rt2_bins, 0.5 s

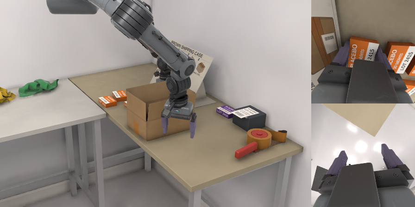R 395 -306 223, 4 13 -99, 95 -32 0, 94. L 369 446 20, 4 -9 -99, -93 -37 0, 67. Base. Camera 305 -1720 972, 0 91 -41, 100 0 1

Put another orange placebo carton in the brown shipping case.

0 128 128 128 128 128 128 0 128 128 138 128 128 128 82 128 128 128
